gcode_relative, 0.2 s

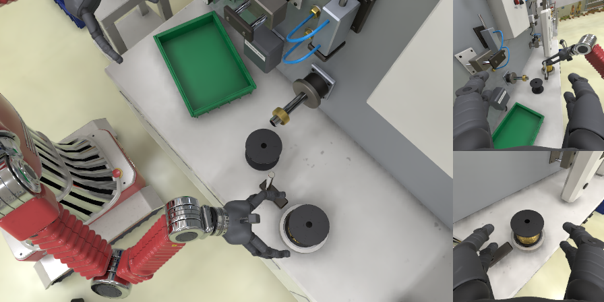R 507 -599 172, 68 -47 -56, -57 -82 0, 114, tips 18 -65 146, 18 65 147, -18 65 147, -18 -65 147. L 489 -111 390, 41 -87 -27, -90 -34 -26, 126, tips 18 74 147, 18 -74 147, -18 -74 147, -18 74 147. Camera 381 -632 1057, 15 26 -95, 81 -59 -4

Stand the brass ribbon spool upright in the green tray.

T1 G91 G1 X10.8 Y-5.3 Z-13.7 A0.0 B0.0 C0.0 S114.7
